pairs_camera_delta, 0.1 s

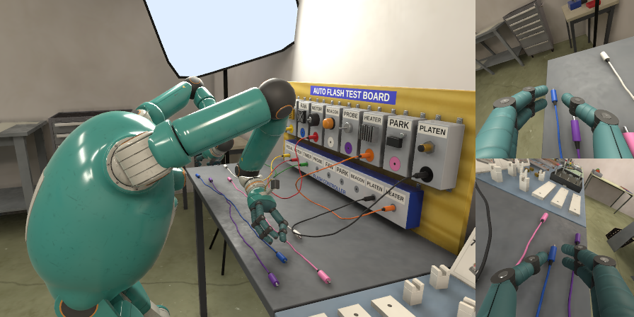R 100 200 857, 31 71 -64, -78 -20 -60, 21, tips 0 -20 145, 12 18 146, -12 19 147. L -143 17 1448, -40 33 86, 91 26 32, 21, tips 0 19 145, 12 -18 146, -12 -19 146. Base. Camera 462, -2 -97 -25

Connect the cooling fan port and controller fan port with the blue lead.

R: position x=+0 y=+0 z=+0 rotation rx=+0.0 ry=+0.0 rz=+0.1 thumb thumb_x=+0 thumb_y=+0 thumb_z=+0 index index_x=+0 index_y=+0 index_z=+0 middle middle_x=+0 middle_y=+0 middle_z=+0 | L: position x=-16 y=+17 z=+11 rotation rx=+0.0 ry=-2.4 rz=-0.6 thumb thumb_x=+0 thumb_y=-1 thumb_z=+0 index index_x=+0 index_y=+0 index_z=+0 middle middle_x=+0 middle_y=+0 middle_z=+0 | base forward=+0 left=+0 turn_left=+0.0
